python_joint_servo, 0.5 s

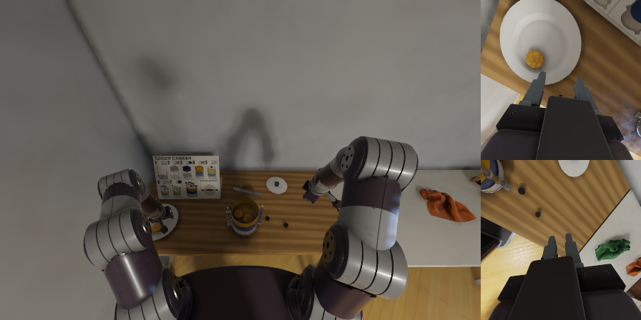R joints 20 16 25 110 2 11 -71, 438 -326 313, 28 -10 -95, 71 -65 28, 20. L joints 30 45 41 82 -7 -4 -2, 438 401 121, 26 14 -96, 36 -93 -4, 58. Torso joints 897. Base. Camera 25 -1 957, 72 -1 -70, -2 -100 0
right.servo_j([0.353, 0.282, 0.441, 1.928, 0.035, 0.186, -1.234])
right.gripper.move(0.020)
left.servo_j([0.517, 0.777, 0.717, 1.425, -0.124, -0.076, -0.027])
left.gripper.move(0.058)
torso.move(0.897)
base.move(0.000, 0.000, 0.000)

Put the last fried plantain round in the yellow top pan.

right.servo_j([0.354, 0.283, 0.441, 1.928, 0.033, 0.186, -1.233])
left.servo_j([0.664, 1.001, 0.675, 1.177, 0.039, -0.030, -0.157])
